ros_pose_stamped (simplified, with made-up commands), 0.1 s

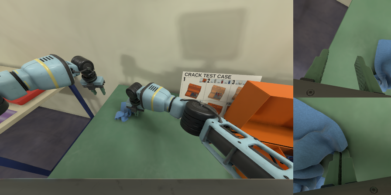R 542 65 13, 2 2 -100, -26 -97 -2, 2. L 620 303 135, 17 1 -99, -1 -100 -1, 47. Base. Head 0 44. Camera 147 0 550, 72 0 -69, 0 -100 0
right_pose: {position: {x: 0.5419, y: 0.0654, z: 0.0131}, orientation: {x: -0.992, y: 0.129, z: -0.008, w: 0.010}}
right_gripper: {position: 0.0019}
left_pose: {position: {x: 0.6201, y: 0.3030, z: 0.1349}, orientation: {x: -0.996, y: 0.003, z: -0.086, w: 0.005}}
left_gripper: {position: 0.0467}
base: {forward: 0.0000, left: 0.0000, turn_left: 0.000}
head: {pan: 0.001, tilt: 0.769}

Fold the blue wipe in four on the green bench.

right_pose: {position: {x: 0.5415, y: 0.0633, z: 0.0176}, orientation: {x: -0.992, y: 0.129, z: -0.003, w: 0.013}}
right_gripper: {position: 0.0000}
left_pose: {position: {x: 0.6211, y: 0.3014, z: 0.1334}, orientation: {x: -0.996, y: -0.025, z: -0.084, w: 0.008}}
head: {pan: 0.001, tilt: 0.770}
